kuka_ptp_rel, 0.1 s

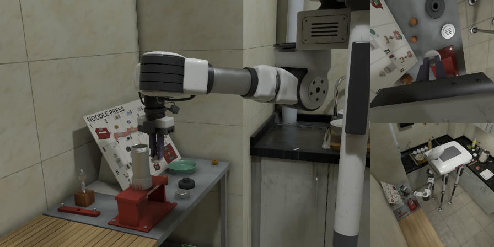R joints -53 100 97 117 85 80 34, 675 -36 148, 1 0 -100, -99 13 -1, 15. Torso joints 655. Base. Camera 126 920 501, 41 -88 -23, -91 -42 -4

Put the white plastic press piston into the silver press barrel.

PTP_REL {A1 -2.25, A2 1.57, A3 -2.72, A4 -0.11, A5 -2.62, A6 1.69, A7 2.07}
GRIP(9.3)
